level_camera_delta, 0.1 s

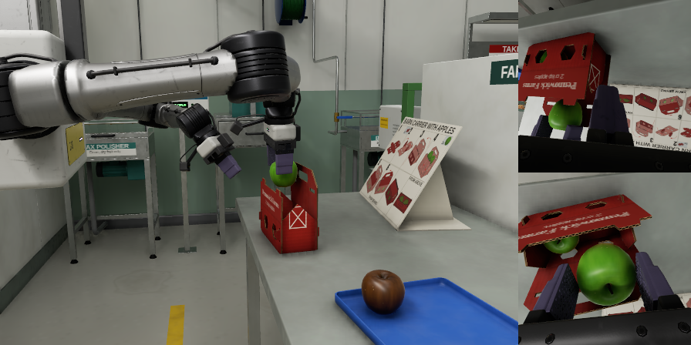R 46 175 1061, 1 99 14, -24 -14 96, 64. L -72 210 1173, 60 77 -22, 33 0 94, 0. Base. Camera 1209, 0 18 98, 100 2 0

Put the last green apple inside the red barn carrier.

R499512502500500500494 L500500499500500500501
